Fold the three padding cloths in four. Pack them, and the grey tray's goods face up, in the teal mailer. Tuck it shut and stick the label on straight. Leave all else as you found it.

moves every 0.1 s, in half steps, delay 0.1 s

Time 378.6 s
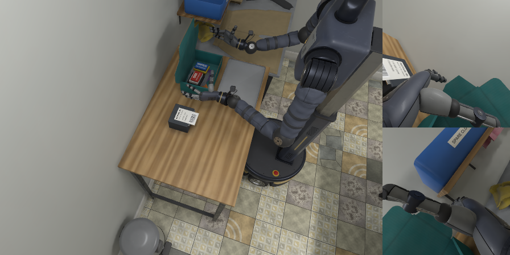C562 R528762535405491470470493595096t622503532i520600626m504639614r484634608l465618592e656754531 L501762454443491582581507558096t582526594i521398625m504360614r485367608l465383593e599757373

R476498515 L470498507t506499494
R488498508 L486498502t508500492
hold
L502500499t504500495
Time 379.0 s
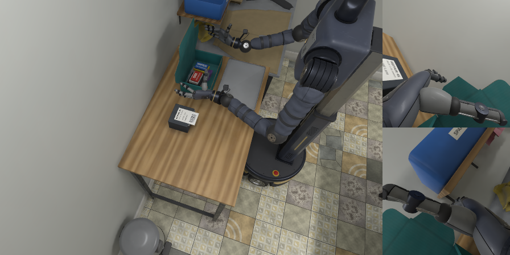C562 R523762538405490470471493595096t622503532i520600626m504639614r484634608l465618592e652753532 L495762456443490582581507558096t592520589i521398625m504360614r485367608l465383593e596757375

Lt506502491
Lt506502491
Lt505500493
Lt506501490
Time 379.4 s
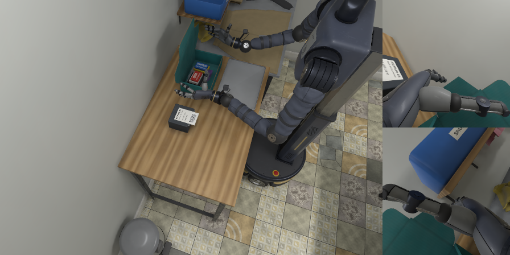C562 R523762538405490471471493595096t622503532i520600626m504639614r484634608l465618592e652753532 L495762456443490581581507558096t601515582i521398625m504360614r485367608l465383593e596757375

L498500501t506502489
Lt506500490
L501500502t505500489
Lt505502488
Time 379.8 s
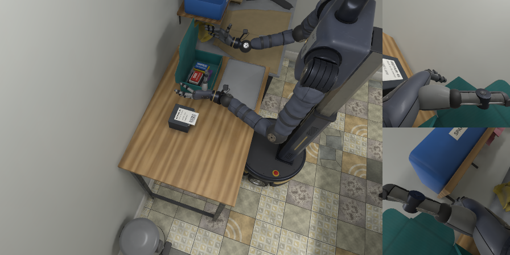C562 R523762538405490471471493595096t622503532i520601626m504639614r484634608l465618592e652753532 L495762456443490581581507558096t609510571i521398625m504360614r485367608l465383593e596757376

L500500500t504502490
R496500501 L496500501t502501494
R485500504 L487500503t503501490
R475500508 L475500508t503501489
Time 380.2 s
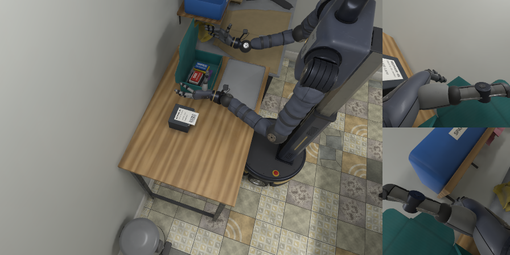C562 R522762538405490470471493595096t622503532i520601626m504639614r484634608l465618592e650753532 L494762456443490581581507558096t613510561i521398625m504360614r485367608l465383592e595757376

R465502511501498502500 L465500511500500503500t503498492e463494513
R459500514 L461502512t503497494l500498498
R456500513 L457500511t502498495
R458500512 L458500512t502498493l500499499
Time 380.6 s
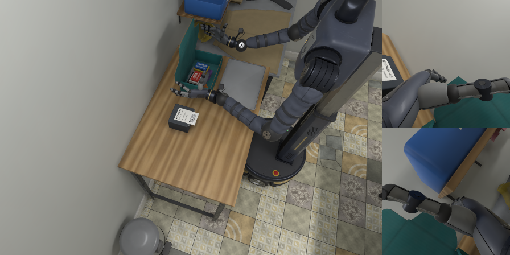C562 R515762540405489470470492595096t622503532i520601626m504639614r484634608l465618592e642751533 L487762458443489581581508558096t617505553i521398625m504360614r485367608l465381590e587755380

R459500511 L459500511t502498491
R465500511501500502500 L465500511501500502500
R472500510 L472500508t501498496
R481500506 L484500506t501499497
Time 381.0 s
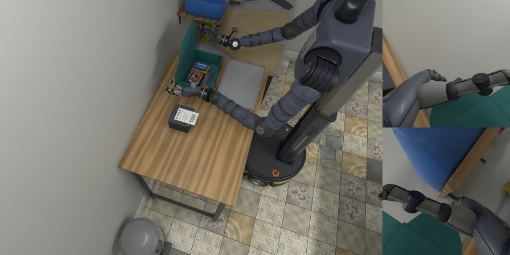C562 R507762543406488469470491595096t622503532i520601626m504639614r484634608l465618592e633749534 L479762461443488582581508558096t620503543i521398625m504360614r485367608l465380590e581753384

L494500502
Lt501498497
Lt502496493
Lt502496493
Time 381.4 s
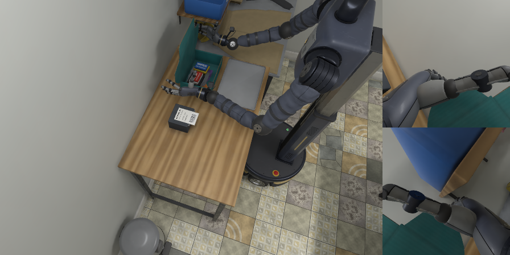C562 R505762543405489469470492595096t622503532i520601626m504639614r484634608l465618592e632749533 L478762461443488581581508558096t621500539i521398625m504360614r485367608l465380590e580753385

Rt497493513i501506498 Lt501498494
Ri501501500 Lt500502495
Rt496493513
Rt495492512
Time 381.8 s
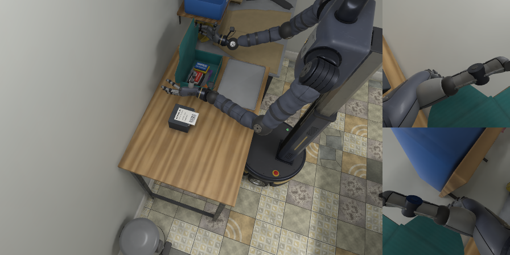C562 R505762543405489469470492595096t620498547i521602625m504639614r484634608l465618592e632749533 L478762461443488581581508558096t623496533i521398625m504360614r485367608l465380590e580753385

Rt494492513i500499501
Rt493492514
Rt493492512i500498501
Rt492493511i500495501
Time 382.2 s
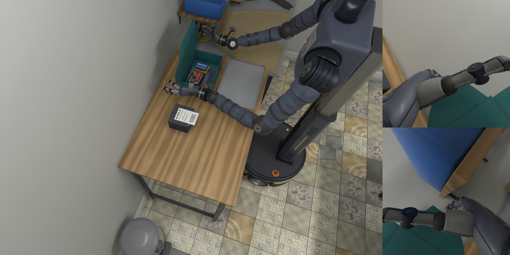C562 R505762543405489469470492595096t613491563i521601626m504639614r484634608l465618592e632749533 L478762461443488581581508558096t623496533i521398625m504360614r485367608l465380590e580753385

Rt491491509
Rt492491507
Ri500497500
Ri500497500
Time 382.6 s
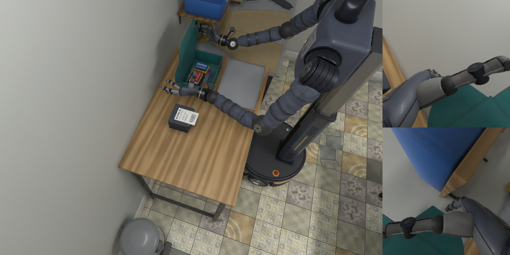C562 R505762543405489469470492595096t602482576i521595627m504639614r484634608l465618592e632749533 L478762461443488581581508558096t623496533i521398625m504360614r485367608l465380590e580753385

Ri500496500
Ri500496500 Lt498506509i500496499
Ri500496500 Li501499500
Ri500496500 Lt497507508i501501500
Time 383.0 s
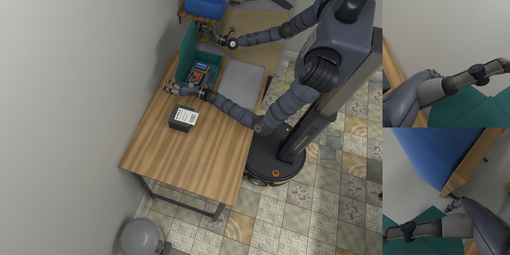C562 R505762543405489469470492595096t602481577i521589627m504639614r484634608l465618592e632749533 L478762461443488581581508558096t621498543i522396625m504360614r485367608l465380590e580753385

Ri500496500 Lt496509507i500503501
Ri500496499 Lt496509509i500499500
Ri500497499 Lt494508514
Ri500497499 Lt494508512i500498499
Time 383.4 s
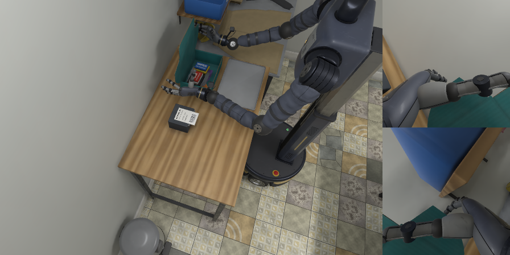C562 R505762543405489469470492595096t602481577i521584626m504639614r484634608l465618592e632749533 L478762461443488581581508558096t617504555i522398626m504360614r485367608l465380590e580753385

Ri500497500 Lt494509508
Ri500498500 Lt494507508i500498499
Lt494506508
Lt494504509
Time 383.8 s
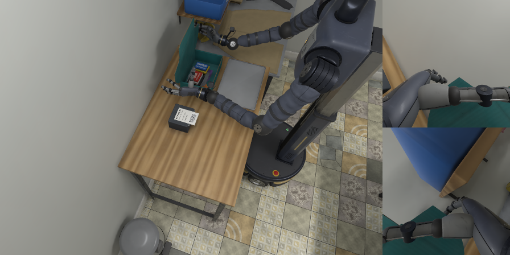C562 R505762543405489469470492595096t602481577i521582626m504639614r484634608l465618592e632749533 L478762461443488581581508558096t609514567i522401626m504360614r485367608l465381590e580753385

Lt494504508
Lt494504508l501501501
Lt496502505
hold
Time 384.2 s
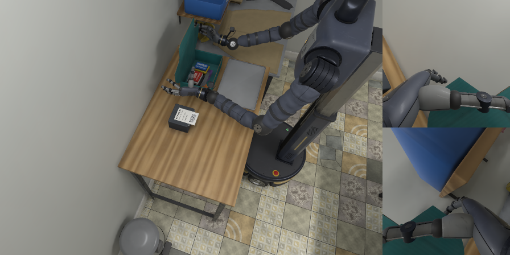C562 R505762543405489469470492595096t602481577i521582626m504639614r484634608l465618592e632749533 L478762461443488581581508558096t602515579i522401626m504360614r485367608l465381591e580753385

Lt499504498
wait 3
L501498502
R500498494500502500500 L503496503
R502498493 L504498505
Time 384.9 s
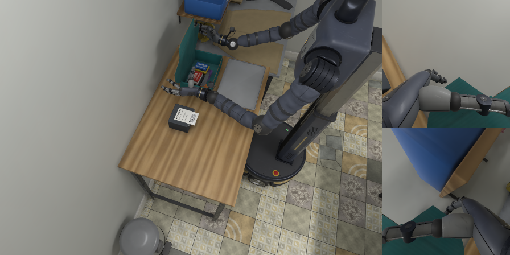C562 R505762543405489470470492595096t602481577i521582626m504639614r484634608l465618592e632749533 L478762462443488581581508558096t601519577i522401626m504360614r485367608l465382591e580753385

R506500492 L507498502
R508500494 L510498499497500500500
R509500495 L512498498
R512500495 L512500498500500500500
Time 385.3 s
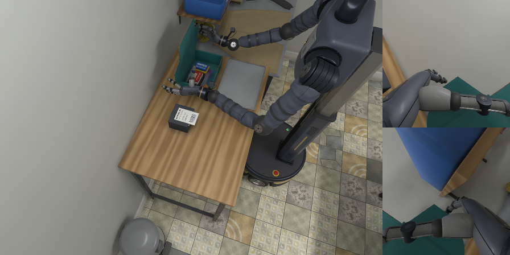C562 R507762542405489470471492595096t602481577i521582626m504639614r484634608l465618592e634750532 L480761462443489582581509558096t601519577i522401626m504360614r485367608l465382591e582754385

R513500497 L510502497
R510498497 L510500497
R509498495 L512498498
R510500494 L512500498
